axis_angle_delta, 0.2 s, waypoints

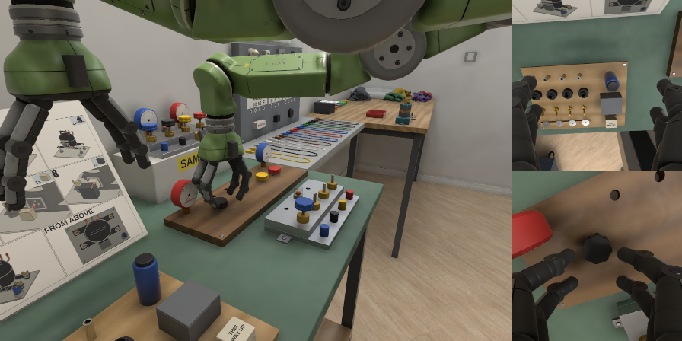R 568 29 37, 0 0 -100, -26 -97 0, 45, tips 18 -31 146, 18 31 147, -18 31 146, -18 -31 147. L 529 324 193, 0 0 -100, 0 -100 0, 126, tips 18 74 147, 18 -74 147, -18 -74 147, -18 74 147. Base. Camera 156 473 323, 55 -76 -35, -81 -59 0

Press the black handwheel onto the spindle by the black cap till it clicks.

right position: 0.0 0.0 -1.6; rotation: 0.06 -0.06 -1.00 2.5; gripper: 3.8; thumb: 0.0 0.4 0.0; index: 0.0 -0.5 0.0; middle: 0.0 -0.6 0.0; ring: 0.0 0.6 0.0
left position: 0.0 0.0 0.0
base: 0.0 0.0 0.0
